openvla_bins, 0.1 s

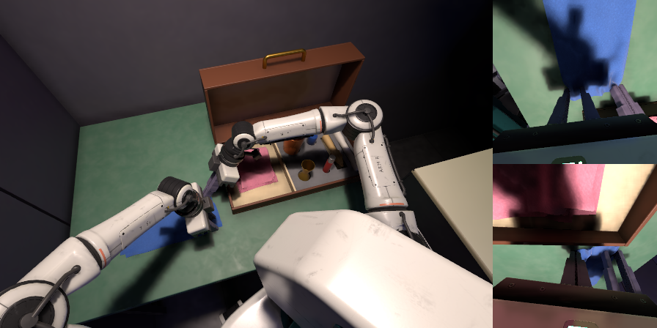R -128 96 813, -46 66 59, 24 73 -64, 2. L -105 182 769, 20 46 87, -29 -82 50, 26. Base. Camera 1584, -1 -53 -85

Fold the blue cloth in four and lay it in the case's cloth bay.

128 128 128 128 128 128 0 128 127 128 129 127 128 32 128 128 128
